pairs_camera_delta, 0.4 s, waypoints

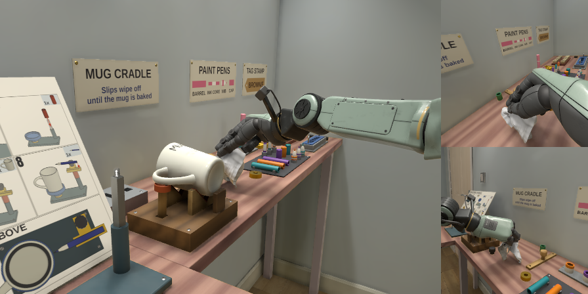R 9 6 828, -77 57 30, 8 -37 93, 0, tips 20 48 150, 31 56 149, 8 62 152, -14 51 67. Base. Camera 299, 3 -97 -23

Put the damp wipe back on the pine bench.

position x=+0 y=+33 z=+14 rotation rx=+2.4 ry=-5.6 rz=-1.4 thumb thumb_x=+2 thumb_y=+24 thumb_z=-9 index index_x=-3 index_y=-7 index_z=-3 middle middle_x=-1 middle_y=-13 middle_z=-7 ring ring_x=+0 ring_y=+1 ring_z=+0 | base forward=+0 left=+0 turn_left=+0.0
